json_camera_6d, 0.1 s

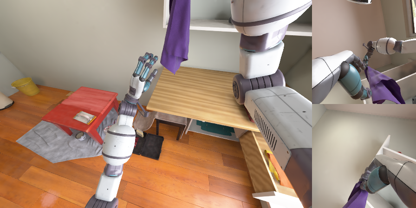R 73 -435 311, -20 9 98, -23 -97 5, 0, tips 20 46 154, 31 61 154, 7 61 153. L -10 -168 464, 59 -78 19, 9 29 95, 70, tips 21 -13 153, 30 -103 155, 6 -103 154. Base. Head 0 46. Camera 1353, 0 -69 -72
{"right": {"position": [0.073, -0.435, 0.311], "rotation": [-0.953, 0.215, -0.213, -0.230, -0.972, 0.048], "gripper": 0.000, "thumb": [0.020, 0.046, 0.154], "index": [0.031, 0.061, 0.154], "middle": [0.007, 0.061, 0.153]}, "left": {"position": [-0.010, -0.168, 0.464], "rotation": [0.801, 0.547, -0.243, 0.088, 0.294, 0.952], "gripper": 0.070, "thumb": [0.021, -0.013, 0.153], "index": [0.030, -0.103, 0.155], "middle": [0.006, -0.103, 0.154]}, "base": [0.000, 0.000, 0.000], "head": [0.000, 0.804]}

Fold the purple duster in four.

{"right": {"position": [0.073, -0.434, 0.311], "rotation": [-0.953, 0.215, -0.214, -0.230, -0.972, 0.048], "gripper": 0.000, "thumb": [0.025, 0.078, 0.140], "index": [0.028, 0.041, 0.146], "middle": [0.007, 0.055, 0.150]}, "left": {"position": [0.004, -0.169, 0.460], "rotation": [0.795, 0.567, -0.214, 0.112, 0.210, 0.971], "gripper": 0.071, "thumb": [0.021, -0.012, 0.153], "index": [0.030, -0.103, 0.155], "middle": [0.006, -0.103, 0.154]}, "base": [0.000, 0.000, 0.000], "head": [0.001, 0.804]}
